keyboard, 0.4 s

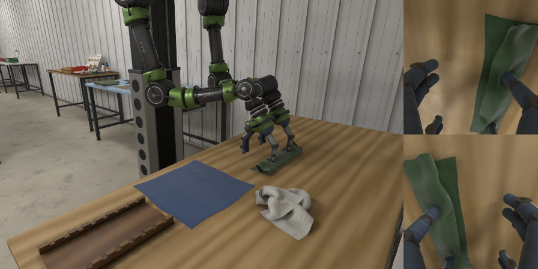R 205 386 857, -2 100 2, -73 -3 69, 95, tips 0 -57 146, 12 55 147, -12 55 147. L 291 386 948, -2 100 2, 73 3 -68, 95, tips 0 57 145, 12 -55 147, -12 -56 147. Base. Camera 1279, 0 34 94, 100 1 0

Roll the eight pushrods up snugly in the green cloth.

R> a5 w5 x1 L> a6 w6 x1
